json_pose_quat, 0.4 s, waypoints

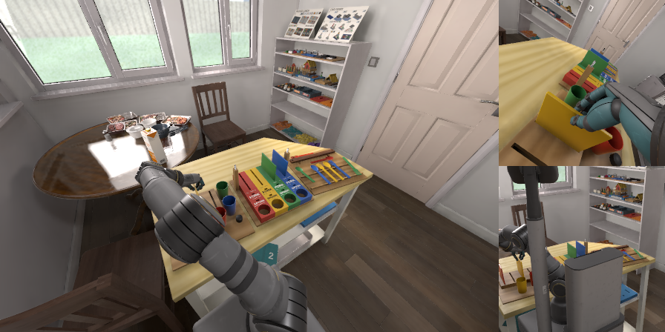R 546 20 140, 25 -8 -96, -11 -99 5, 1, tips 13 32 105, 19 46 105, 4 46 105. Base. Head -33 39. Camera 11 112 661, 65 -43 -63, -55 -83 0
{"arm": {"position": [0.546, 0.020, 0.140], "rotation": [0.033, 0.990, -0.050, 0.128], "gripper": 0.001, "thumb": [0.013, 0.032, 0.105], "index": [0.019, 0.046, 0.105], "middle": [0.004, 0.046, 0.105]}, "base": [0.000, 0.000, 0.000], "head": [-0.583, 0.687]}

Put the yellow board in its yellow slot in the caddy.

{"arm": {"position": [0.545, -0.096, 0.255], "rotation": [0.024, 0.990, -0.051, 0.128], "gripper": 0.000, "thumb": [0.012, 0.043, 0.101], "index": [0.018, 0.040, 0.103], "middle": [0.004, 0.041, 0.103]}}
